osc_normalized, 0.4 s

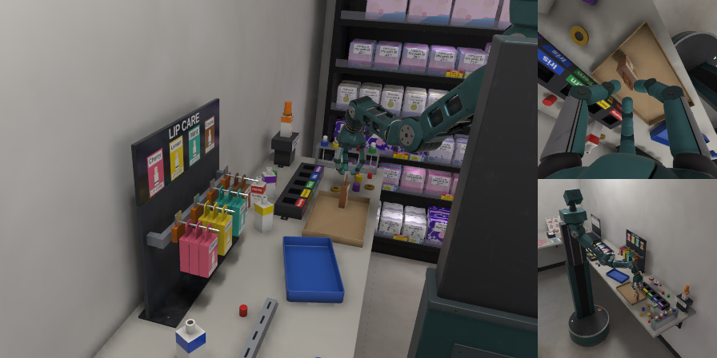R 537 350 140, 0 0 -100, -93 -36 0, 23, tips 0 -20 153, 17 10 153, -17 10 153. Base. Camera -860 232 708, 88 25 -41, 29 -96 5

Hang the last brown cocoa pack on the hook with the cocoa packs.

[0.002, 0.004, -0.091, 0.000, 0.000, 0.000, 0.69, 0.000, 0.000, 0.000, 0.000, 0.000, 0.000, 0.000, 0.000, 0.000, 0.000, 0.000, 0.000]
